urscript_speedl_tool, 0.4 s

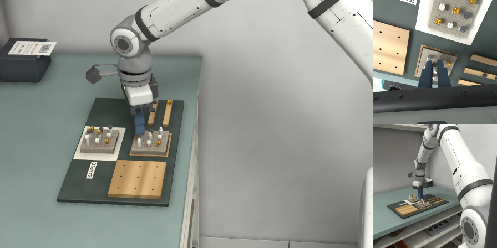R -118 748 1030, -1 100 0, -28 -1 96, 8. Base. Camera 815, -1 58 81, 100 2 0

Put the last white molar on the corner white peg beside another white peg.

speedl(in_tool([0.005, -0.024, 0.005, 0.00, 0.01, 0.01]), a=5)
rq_move(243)
set_base([0.000, 0.000, 0.000])
